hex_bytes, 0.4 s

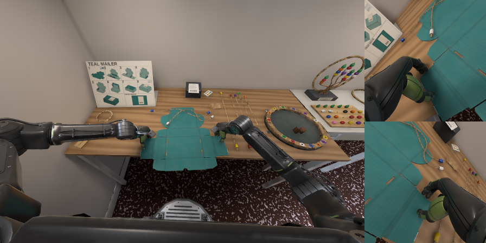R 213 597 377, 2 99 -14, -15 15 98, 40, tips 15 20 124, 24 76 126, 6 73 126, -9 41 66, -21 39 59. L -201 597 353, -1 99 -14, -12 -14 -98, 58, tips 15 -10 124, 24 -84 125, 7 -84 125, -10 -40 66, -22 -39 60. Base. Head 2 50. Camera 1416, 0 77 64, 100 0 0

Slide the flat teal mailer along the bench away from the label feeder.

81F67E83C80481585C9DC8008008008017EB7F47FE7FF7F380080080080080080082A8DC8208098008556788008008008008008007F380C809800800800800800800800800800800800
